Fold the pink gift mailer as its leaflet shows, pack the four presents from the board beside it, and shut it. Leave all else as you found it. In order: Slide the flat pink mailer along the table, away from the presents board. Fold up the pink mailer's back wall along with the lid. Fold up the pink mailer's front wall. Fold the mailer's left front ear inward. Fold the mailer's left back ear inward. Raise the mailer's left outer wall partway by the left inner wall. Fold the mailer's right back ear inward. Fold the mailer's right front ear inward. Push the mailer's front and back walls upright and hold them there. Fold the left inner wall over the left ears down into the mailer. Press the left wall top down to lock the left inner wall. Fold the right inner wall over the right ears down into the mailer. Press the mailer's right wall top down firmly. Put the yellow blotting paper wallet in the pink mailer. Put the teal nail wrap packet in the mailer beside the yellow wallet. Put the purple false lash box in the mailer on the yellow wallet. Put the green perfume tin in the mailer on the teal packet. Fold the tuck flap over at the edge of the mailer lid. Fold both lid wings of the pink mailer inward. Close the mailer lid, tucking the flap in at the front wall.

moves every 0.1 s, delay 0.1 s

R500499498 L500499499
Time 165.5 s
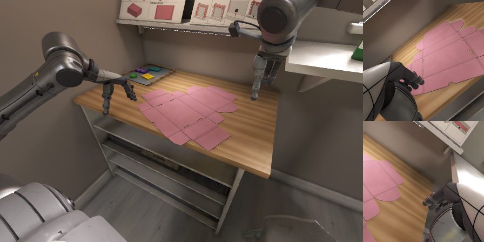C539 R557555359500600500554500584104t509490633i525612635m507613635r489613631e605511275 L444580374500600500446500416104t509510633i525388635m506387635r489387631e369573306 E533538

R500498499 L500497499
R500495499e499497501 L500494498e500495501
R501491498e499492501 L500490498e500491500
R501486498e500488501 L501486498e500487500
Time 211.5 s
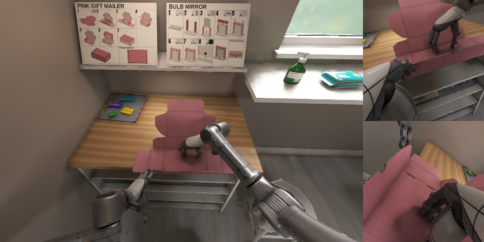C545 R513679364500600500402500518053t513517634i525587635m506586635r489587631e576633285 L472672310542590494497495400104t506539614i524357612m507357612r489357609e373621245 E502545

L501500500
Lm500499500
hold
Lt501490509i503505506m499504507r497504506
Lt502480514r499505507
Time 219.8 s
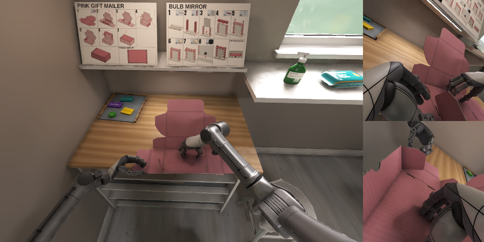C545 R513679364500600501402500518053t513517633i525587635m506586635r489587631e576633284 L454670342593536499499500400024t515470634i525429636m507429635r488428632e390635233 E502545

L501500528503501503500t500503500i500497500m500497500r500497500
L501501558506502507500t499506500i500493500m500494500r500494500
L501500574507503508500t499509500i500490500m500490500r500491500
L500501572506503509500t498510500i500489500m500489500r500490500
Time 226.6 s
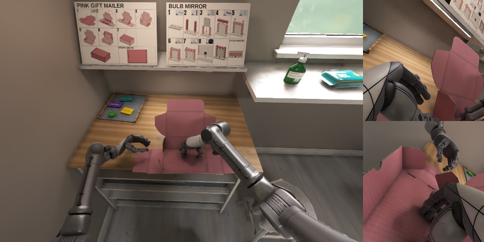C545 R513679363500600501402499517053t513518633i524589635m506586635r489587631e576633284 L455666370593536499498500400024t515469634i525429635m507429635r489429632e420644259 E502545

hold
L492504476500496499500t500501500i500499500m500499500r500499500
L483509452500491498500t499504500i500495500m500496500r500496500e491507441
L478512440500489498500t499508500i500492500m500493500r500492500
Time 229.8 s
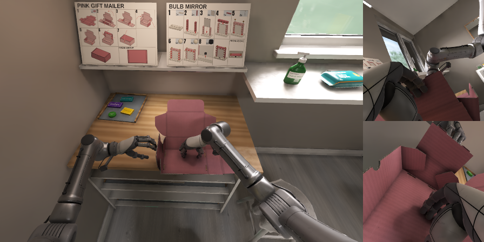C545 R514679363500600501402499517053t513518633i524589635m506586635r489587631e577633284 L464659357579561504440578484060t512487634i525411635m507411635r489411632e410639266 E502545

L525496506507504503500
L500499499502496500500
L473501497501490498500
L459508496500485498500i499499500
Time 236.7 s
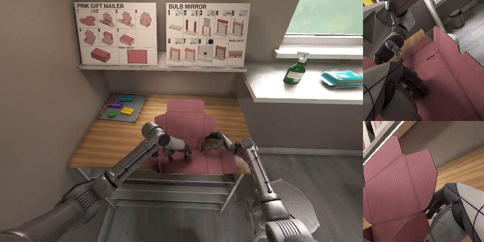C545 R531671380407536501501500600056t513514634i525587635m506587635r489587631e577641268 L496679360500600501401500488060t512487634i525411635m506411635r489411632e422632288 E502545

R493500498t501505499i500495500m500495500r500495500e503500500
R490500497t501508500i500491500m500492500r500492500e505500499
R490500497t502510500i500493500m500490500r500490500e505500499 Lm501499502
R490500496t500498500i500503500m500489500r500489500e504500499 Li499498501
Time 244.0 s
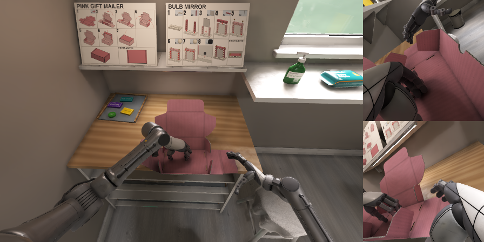C545 R554670337407536501501500600104t506462616i525642612m506643612r489641611e604638225 L496679360500600501401500488059t513486634i525411635m506412635r489411632e421632289 E502545

R479485533510487501500t500504502m500495505
R470479548514482502500i500495504m500494505
R467478551515481502500t500503502i500498501m500498501
R463483540511485501500t499511507i500494504m500496502
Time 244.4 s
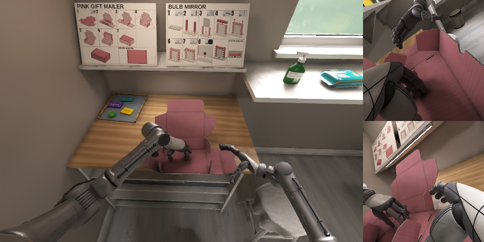C545 R547665348407534490485488598104t506465617i525638616m506638617r489637614e602639242 L496679360500600501401500488059t512487634i525411635m506412635r489411632e421632289 E502545

R458491523506490500500t500501500i500501500m501500500
R464504510501495499500t499506503i500498501m500498501 Lm501495501
R477515505499500499500t500495497i500501500m500501501
R490515496499502500500 Li500503501m501495502
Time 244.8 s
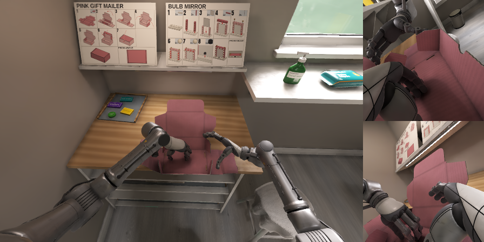C545 R532662359409535478469477592104t507469620i525636618m507636618r489637615e594638261 L496679360500600501401500488059t512487634i525411635m506412635r489411632e422632288 E502545

R496507483501502501500
R498500476503502500500 Lm500495502
R497499474501503500500t500499499r499498501 Li500503500m500495501
R493500480499508502500
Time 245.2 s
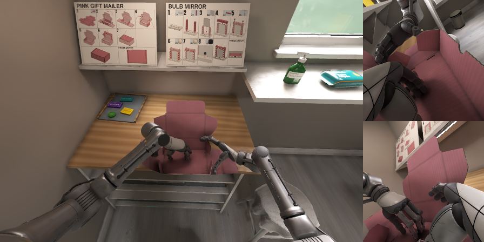C545 R529665354408535481471476593104t506466619i525635618m506637619r489638614e592640256 L496679360501600501401501488060t512488634i525411636m507411636r489411632e421632288 E502545

R487501488499516503500
R487500494499515503500r499498502
R492500497499508502500
R496500500500503501500t500502501 Lt499503501
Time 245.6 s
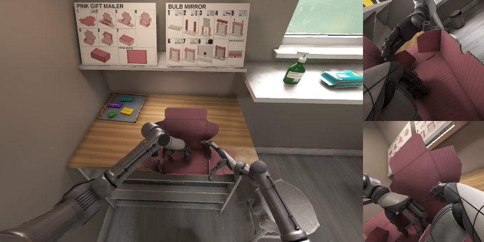C545 R525665349406532496488476596104t506464617i525635618m506637619r489637614e588645242 L496679360501600501401501488062t512490634i525412636m507411635r489411632e421632289 E502545

Rr498499501 Lt500496500m500501500
Rt500503502 Lt501488500i499505500m500503500
Rt500501500i500498502m500496502r499497503 Lt501481498i499508499m500505499
R498500501t500499500i500495505m500493505r500494505 Lt502475497i499511499m500507499
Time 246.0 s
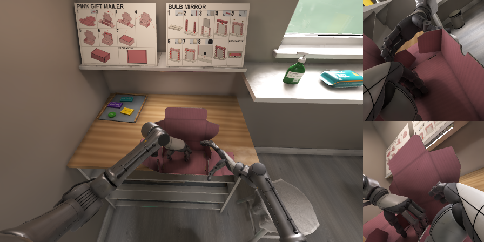C545 R525665349405532498489475596104t506464617i525635618m506637619r489636615e588645241 L496679360501600501401501488063t512491634i525413636m507411635r489411632e421632289 E502545

R499500502500501501500i500492507m500490508r500490508 Lt501478497i499510499
R500500503501501501500i500489508m500489508r499488509 Lt500487498i499507499m500501500
R501500503i500495503m500498501r499494505 Lt498502501i499503500m500498501
R501500503501500500500t500506503r498495503 Lt497509502i500501501m500496501
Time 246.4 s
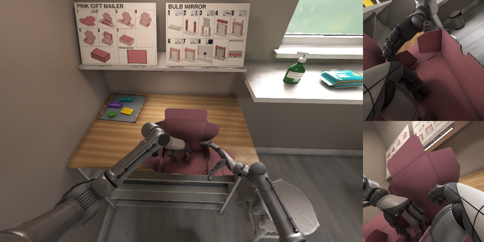C545 R525665350405532499490474596104t506462616i525628625m506627627r490629622e587645241 L496679360502600500401502488037t515470632i525415635m507417634r489411632e422632289 E502545

R501500504501500500500t500509506i500499500m500501498r498497502 Lt497511502i500499501
R502500504501500500500t499511506i500497501m500498500 Lt497513502m500496501
R501500505501500501500t499509505 Lt497513501i500498500
R501500505502500501500t499504502m500498501r499497502 Lm500497500
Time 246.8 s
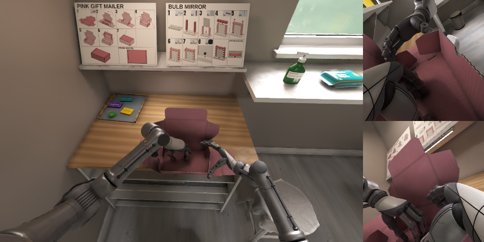C545 R526665351405532499490472595104t506468620i525624627m506626626r490625625e587645243 L496679360502600500401502488041t515472632i525415635m507415635r489411632e421632289 E502545

R500499505t499502501m500499501 Lt498512501
R500500504501500500500t499502501r499497501
R500500503501500500500t499502501m500500501 Li500498501
Rt499502502i500500501 Lt498510502m500498501
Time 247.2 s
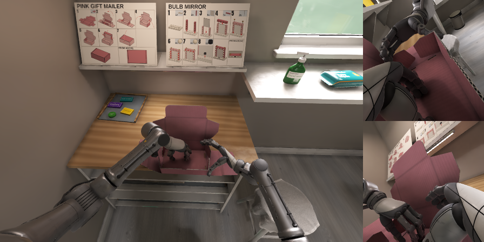C545 R527665353405531500489469595104t507471621i525622627m506624627r490622626e587645245 L496679360501600500401501488045t514475632i525414635m507414634r489411632e422632289 E502545

Rt499502502
Rt499503502i500499501r499499501
Rt499504502m500499501r499498501
Rt499504502 Lt498510501
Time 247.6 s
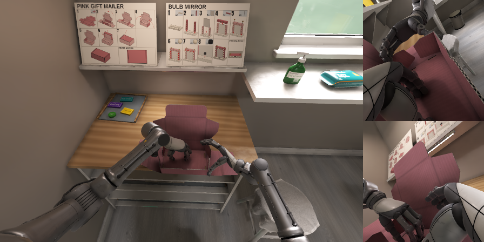C545 R527665354405531500489469594104t507471622i525622628m506624627r490622627e587645245 L496679360501600500401501488046t514476633i525414635m507413635r489411632e422632289 E502545

Rt499503502
R499500500t499503502i500499501r499498501
Rt499503501m500499501
R499502501t499502501i500497502m500497502r499496503
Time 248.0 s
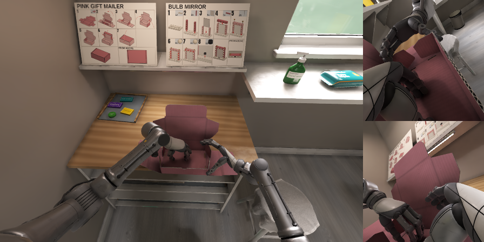C545 R527665353405531500489469594104t507475626i525621629m506623628r490621627e587645245 L496679360501600500401501488046t514476633i525415635m507413635r489411632e422632289 E502545

R499503502t499505503i500494503m500495503r499494503
R499503502t499507503i500494503m500495502
Rt499509503i500495502
Rt499509504m500498501
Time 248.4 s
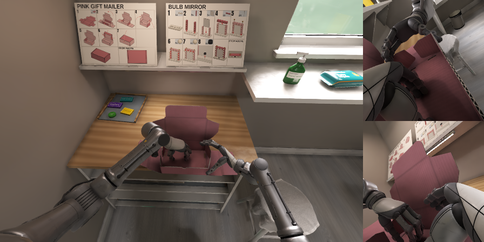C545 R527665354405532500489468594104t507476627i525616632m506618631r491618629e586645246 L496679360501600500401501488047t514477633i525415635m507413635r489411632e422632289 E502545

Rt499508503i500498501m500498501r497497502
Rt499508503
R498504499t499508502
R498506498t500510503i500496502m500494503r497496502
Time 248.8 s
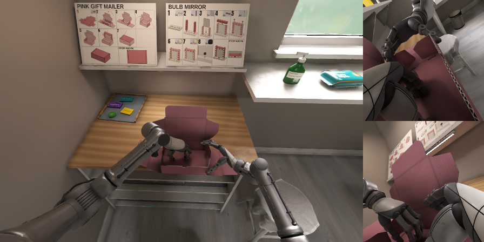C545 R527665354405532500489468594104t507479628i525613633m506616632r491618629e587645246 L496679360501600500401501488047t514477633i525415635m507413635r489411632e422632289 E502545

Rt500509502i500496503m500495503r497492502
Rt500505501i500498502m500497502r497491502
R498504501t500502500
Rt499500499i500501499m500501500
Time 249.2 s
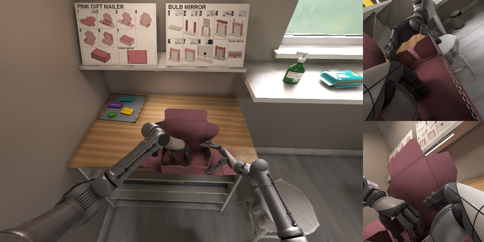C545 R527666354405532500489468594104t508484629i525611635m507612635r493613630e586645245 L496679361501600501401501488047t514477633i525415635m507413635r489411632e422632289 E502545

Rt500499499i500502499
R497504500m500501500
R497504498
R496504497m499501500
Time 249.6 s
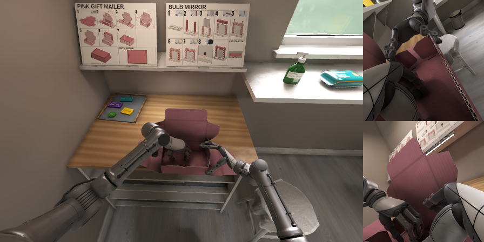C545 R527666354405532501490467594104t508481628i524608636m507613635r493612630e586645245 L496679360501600500401501488047t514477633i525414635m507413635r489411632e422632289 E502545

R496503497t500501500i500505498
R496503498
hold
Rr496497501
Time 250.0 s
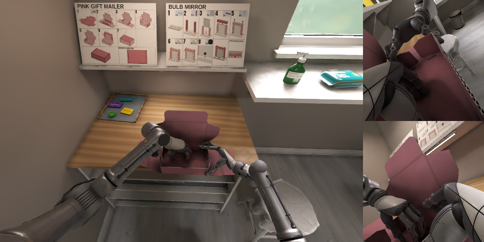C545 R526666352405532501490467594104t508481627i524608636m507613635r493612630e586645244 L496679360501600500401501488047t514477633i525414635m507413635r489411632e422632289 E502545

Rt500500501
L496508499
L496496499
L496480498
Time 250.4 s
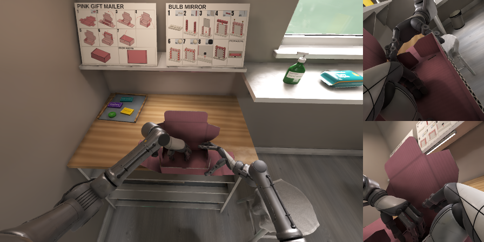C545 R526666352405532501490467594104t508479627i524608636m507613635r493611630e586645244 L496679360501600500401501488050t514479633i525414635m507413635r489411632e422632289 E502545

Rt500502500 L498455499t500503500m500501500r500501500
L498437498500501500500t500502500i500499500m500499500r500499500
L492431497500501499500
L482436496500500498500r500499500e484486511
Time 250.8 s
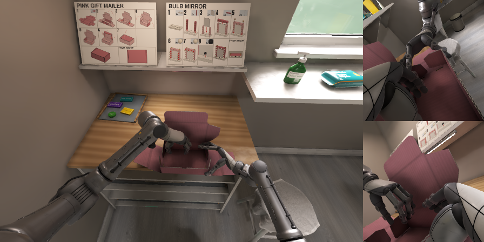C545 R526666352405532501490467594104t508480627i524608636m507613635r492611630e586645243 L495659359500600500401500489058t513486634i525412636m507412635r489411632e418629292 E502545

L460457496500497495500e471495493
L439481494501493492500e458502472
L427495493501491490500e452505459
L424499493502491490500e455503456
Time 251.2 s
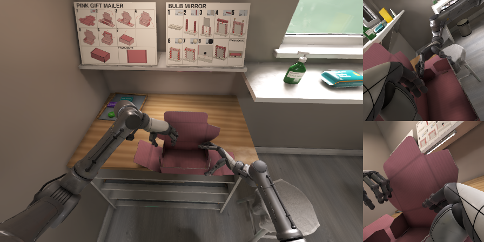C545 R526666352405532501490467594104t508480627i524608636m506613635r492611630e586645243 L477644357509600503402509482059t512487634i525412636m507411635r489411632e406627288 E502545

L425502494502491489500e460502455
L427505495502490488500e467501453
L435516499505488482500e483509450
L446529503509487476500e501518449
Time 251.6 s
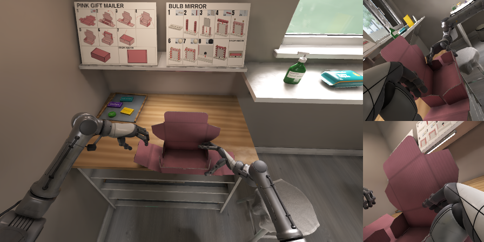C545 R526666352405532500489467594104t508480627i524608636m506613635r492611630e586645243 L448645356525596509408527470059t512487634i525412636m507411635r489411632e390628269 E502545

L459541505512487472500e518524457
L473546506514488470500e531524472
L491549504514492471500e539522492
L505547502514496474500
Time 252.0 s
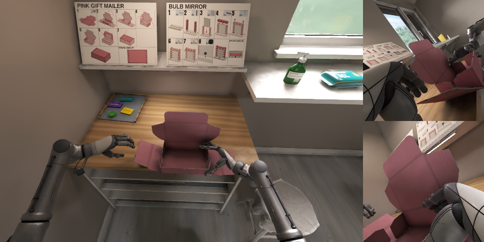C545 R526666352405532500489467594104t508480627i524608636m506613635r492611630e586645243 L434662359559574531435567464059t512487634i525412636m507411635r489411632e395637252 E502545

L509530501510499484500
L506511501504500494500
hold
hold
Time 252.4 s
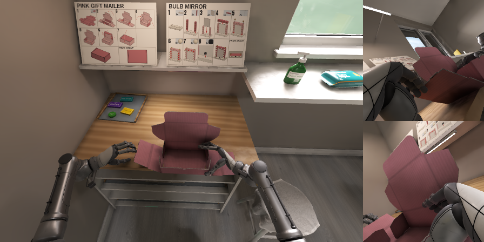C545 R526666352405532501490467594104t508480627i524608636m506613635r492611630e586645243 L437671360572557540451582472059t512487634i525412636m507411635r489411632e406641255 E502545

hold
L500500499
hold
L499500499
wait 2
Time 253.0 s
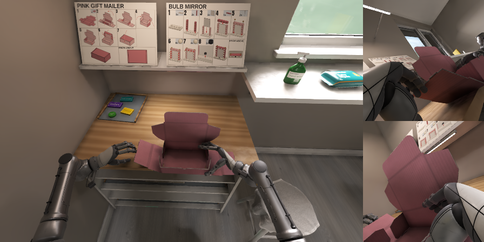C545 R526666352405532500489467594104t508480627i524608636m506613635r492611630e586645243 L436672360572558540450582472059t512487634i525412636m507411635r489411632e406641255 E502545

hold
L512498501498501504500
L522495502496503508500
L526488503499507503500
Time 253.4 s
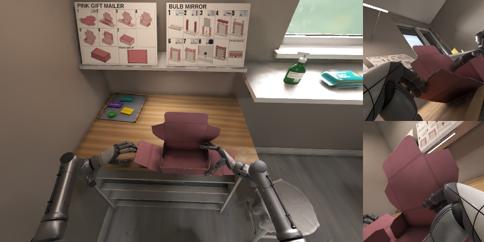C545 R526666352405532500489467594104t508480627i524608636m506613635r492611630e586645243 L439671360570561538447579471059t512487634i525412636m507411635r489411632e407641255 E502545

L524481503502511495500
L524478504502514495500
L525478504500516499500
L527480503499517503500
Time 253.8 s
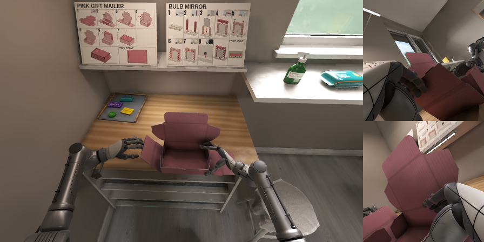C545 R526666352405532500490468594104t508480627i524609636m506613635r492611630e586645243 L450664361577559526444581481059t512487634i525412636m507411635r489411632e407640261 E502545

L529483503499517504500
L532487502500515504500
L531491502500513504500
L520495501500508502500
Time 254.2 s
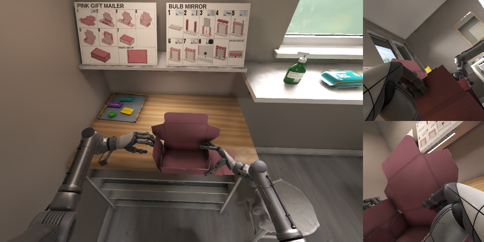C545 R526666352405532500489468594104t508480627i524609636m506613635r492611630e586645243 L462658361577563508437578494059t512487634i525412636m507411635r489411632e408636273 E502545

L507497500i500499500
R500502499 L501499499500500500500
L500499499i500498500
hold
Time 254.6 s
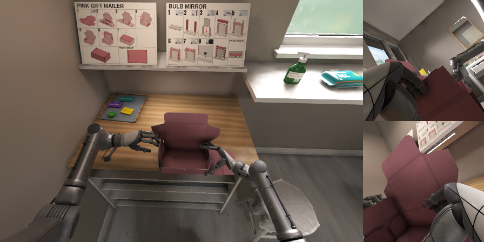C545 R526666352405532500489468594104t508480627i524609636m506613635r492611630e586645243 L466657361577564504436577497059t512487634i525412636m507411635r489411632e409635277 E502545

R499505501
R498508502 L503500500
R499508502 L514502499500501503500
L527504499499501509500i501498499
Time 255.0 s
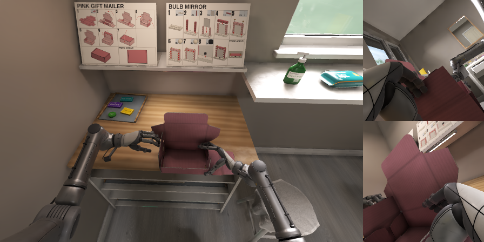C545 R526667353405532501489467594104t508479627i524609636m507614635r494611630e585645244 L466658362576565504436576497060t512487634i525411636m507411635r489411632e410635277 E502545

L531505499499500519500
L527506499499500528500
L519505499499500533500
L513506500499500534500i500499501
